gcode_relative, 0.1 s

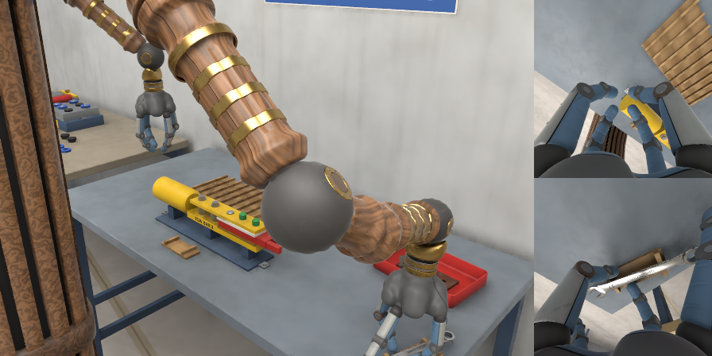R 420 -553 28, -12 1 -99, -6 -100 0, 29, tips 0 -24 179, 145 0 158, 0 24 178, -143 0 160. L 513 422 208, 0 0 -100, 100 2 0, 34, tips 0 27 179, 27 0 179, 0 -27 179, -26 0 179. Base. Camera -339 -927 735, 65 65 -38, 71 -71 0

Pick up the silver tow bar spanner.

T1 G91 G1 X0.0 Y0.0 Z0.0 A0.0 B0.0 C0.0 S20.9
